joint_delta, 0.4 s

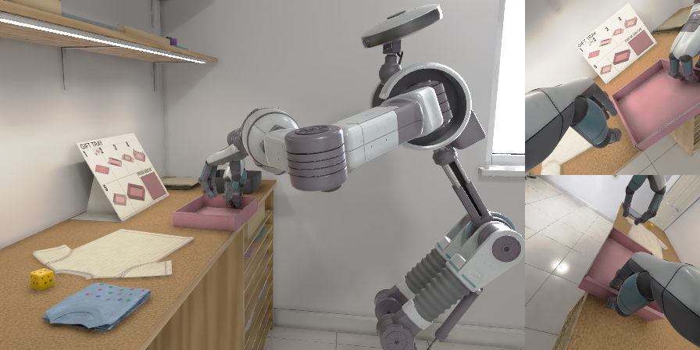R joints 66 34 -31 106 73 -90 -36, 669 -124 32, -2 -4 -100, 17 98 -5, 5, tips 21 45 153, 30 70 154, 6 72 154. L joints 101 58 -76 130 43 -73 63, 659 148 124, 10 -2 -100, -97 20 -10, 30, tips 21 -33 153, 30 -83 155, 6 -84 154. Torso joints 392. Base. Camera 310 1510 428, 16 -97 -17, -99 -16 0

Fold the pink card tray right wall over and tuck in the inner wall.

R525485493454499499477495t502513496i500493497m500497498 L500500500500500500500499t500501500i500500500m500501500
